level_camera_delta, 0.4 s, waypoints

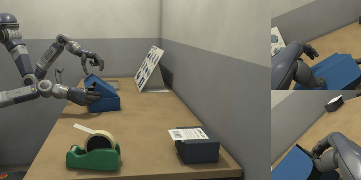R -190 331 1095, 73 29 62, 65 0 -76, 1, tips 15 36 124, 23 52 126, 6 51 126, -10 43 56, -22 42 51. L -220 232 1215, 27 91 -32, -96 26 -9, 58, tips 15 -10 125, 24 -84 125, 7 -84 125, -10 -40 66, -21 -40 59. Base. Camera 422, 0 27 96, 100 1 0

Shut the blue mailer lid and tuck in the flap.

R500504500500499501499t499511497i499491496m500496498r500500500l500500500 L504502468511512495499t500500500i500499500r500500500l500500500 B500500500
